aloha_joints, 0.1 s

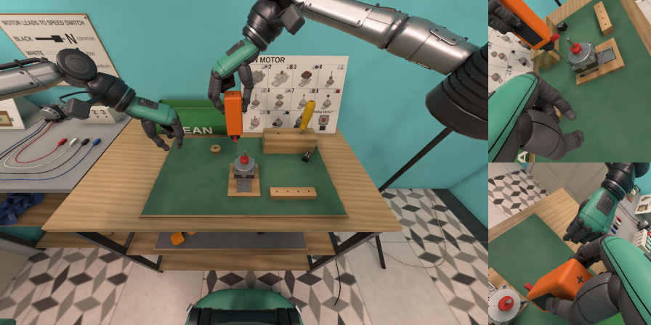R joints 110 19 -87 66 128 -79 -54, 528 30 248, -2 -1 -100, -22 97 0, 34, tips 24 21 124, 21 71 125, 6 69 125, -10 43 56, -22 42 51. L joints 116 66 -106 104 122 -60 -46, 487 200 154, 0 0 -100, -26 97 0, 7, tips 15 -31 125, 16 -62 126, 7 -44 74, -10 -40 66, -22 -39 60. Torso joints 225. Base. Head 0 39. Camera 150 0 454, 67 0 -74, 0 -100 0
[2.016, 1.155, -1.846, 1.813, 2.130, -1.049, -0.794, 0.07, 0.015, -0.031, 0.125, 0.016, -0.062, 0.126, 0.007, -0.044, 0.074, -0.010, -0.040, 0.066, -0.022, -0.039, 0.060, 1.924, 0.332, -1.524, 1.159, 2.236, -1.383, -0.948, 0.36, 0.024, 0.021, 0.124, 0.021, 0.071, 0.125, 0.006, 0.069, 0.125, -0.010, 0.043, 0.056, -0.022, 0.042, 0.051, 0.225, 0.000, 0.000, 0.000, 0.002, 0.682]

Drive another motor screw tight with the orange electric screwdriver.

[2.016, 1.158, -1.847, 1.817, 2.128, -1.047, -0.794, 0.07, 0.015, -0.031, 0.124, 0.016, -0.062, 0.126, 0.007, -0.044, 0.074, -0.010, -0.040, 0.066, -0.021, -0.039, 0.060, 1.931, 0.334, -1.524, 1.162, 2.236, -1.381, -0.932, 0.20, 0.024, 0.068, 0.102, 0.020, 0.046, 0.117, 0.005, 0.049, 0.116, -0.010, 0.043, 0.056, -0.021, 0.041, 0.052, 0.225, 0.000, 0.000, 0.000, 0.001, 0.682]
